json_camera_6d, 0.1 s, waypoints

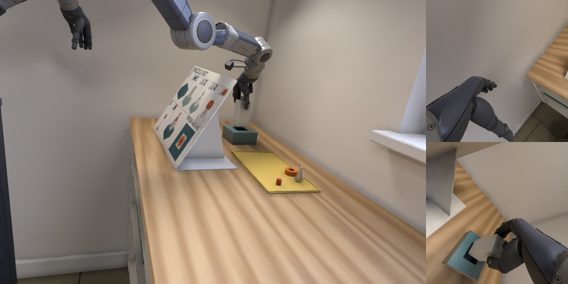R 114 -146 1164, 7 92 38, -36 -33 87, 41, tips 15 17 124, 24 73 125, 6 73 125, -10 43 56, -22 42 51. L -466 -340 1062, -11 95 30, -1 30 -95, 96, tips 15 12 123, 21 -106 124, 4 -106 125, -13 -107 122, -28 -104 102. Base. Camera 1184, 12 -95 -30
{"right": {"position": [0.114, -0.146, 1.164], "rotation": [-0.928, 0.200, -0.313, -0.364, -0.327, 0.872], "gripper": 0.041, "thumb": [0.015, 0.017, 0.124], "index": [0.024, 0.073, 0.125], "middle": [0.006, 0.073, 0.125], "ring": [-0.010, 0.043, 0.056], "little": [-0.022, 0.042, 0.051]}, "left": {"position": [-0.466, -0.340, 1.062], "rotation": [0.993, 0.112, 0.024, -0.011, 0.299, -0.954], "gripper": 0.096, "thumb": [0.015, 0.012, 0.123], "index": [0.021, -0.106, 0.124], "middle": [0.004, -0.106, 0.125], "ring": [-0.013, -0.107, 0.122], "little": [-0.028, -0.104, 0.102]}, "base": [0.000, 0.000, 0.000]}

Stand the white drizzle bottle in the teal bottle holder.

{"right": {"position": [0.117, -0.137, 1.157], "rotation": [-0.929, 0.200, -0.313, -0.364, -0.327, 0.872], "gripper": 0.027, "thumb": [0.016, 0.033, 0.121], "index": [0.023, 0.065, 0.124], "middle": [0.006, 0.065, 0.123], "ring": [-0.010, 0.043, 0.056], "little": [-0.021, 0.041, 0.052]}, "left": {"position": [-0.466, -0.340, 1.062], "rotation": [0.993, 0.112, 0.024, -0.011, 0.299, -0.954], "gripper": 0.096, "thumb": [0.015, 0.012, 0.123], "index": [0.021, -0.106, 0.124], "middle": [0.004, -0.106, 0.125], "ring": [-0.013, -0.107, 0.122], "little": [-0.028, -0.104, 0.102]}, "base": [0.000, 0.000, 0.000]}
